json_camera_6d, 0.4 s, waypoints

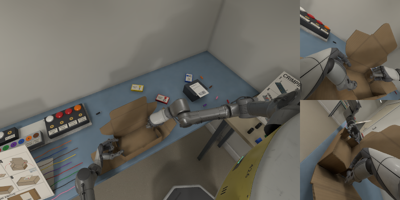R 13 154 1002, -24 42 87, -93 17 -34, 0, tips 18 42 122, 19 59 123, 7 49 68, -11 47 60. L -166 239 893, 83 -23 50, 52 64 -57, 34, tips 13 -15 134, 19 -83 135, 6 -47 81, -11 -44 71. Base. Camera 927, 2 -61 -79
{"right": {"position": [0.013, 0.154, 1.002], "rotation": [0.289, 0.892, -0.348, -0.926, 0.168, -0.339], "gripper": 0.000, "thumb": [0.018, 0.042, 0.122], "index": [0.019, 0.059, 0.123], "middle": [0.007, 0.049, 0.068], "ring": [-0.011, 0.047, 0.060]}, "left": {"position": [-0.166, 0.239, 0.893], "rotation": [0.194, -0.734, -0.651, 0.517, 0.641, -0.568], "gripper": 0.034, "thumb": [0.013, -0.015, 0.134], "index": [0.019, -0.083, 0.135], "middle": [0.006, -0.047, 0.081], "ring": [-0.011, -0.044, 0.071]}, "base": [0.000, 0.000, 0.000]}

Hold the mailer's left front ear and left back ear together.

{"right": {"position": [0.012, 0.154, 1.002], "rotation": [0.289, 0.891, -0.349, -0.926, 0.168, -0.339], "gripper": 0.011, "thumb": [0.017, 0.030, 0.122], "index": [0.018, 0.071, 0.123], "middle": [0.007, 0.048, 0.073], "ring": [-0.011, 0.044, 0.066]}, "left": {"position": [-0.165, 0.244, 0.897], "rotation": [0.194, -0.735, -0.649, 0.517, 0.639, -0.569], "gripper": 0.037, "thumb": [0.013, -0.015, 0.134], "index": [0.014, -0.089, 0.136], "middle": [0.006, -0.047, 0.081], "ring": [-0.010, -0.044, 0.071]}, "base": [0.000, 0.000, 0.000]}
